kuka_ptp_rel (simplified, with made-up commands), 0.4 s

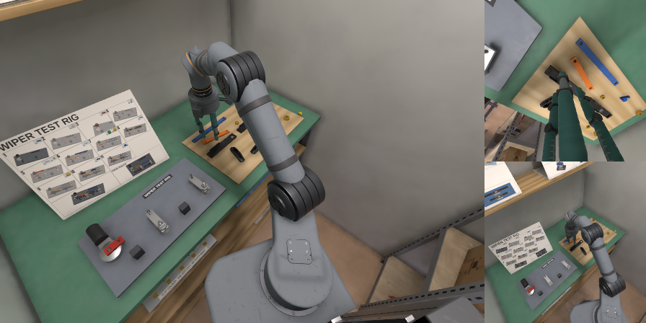R joints 23 -38 44 72 -23 76 -121, 643 43 104, 1 -3 -100, 91 42 0, 47. Torso joints 745. Camera 10 143 732, 57 -21 -79, -35 -94 0

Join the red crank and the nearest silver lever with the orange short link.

PTP_REL {A1 -7.93, A2 15.69, A3 13.66, A4 -21.98, A5 -2.08, A6 11.05, A7 -4.16}
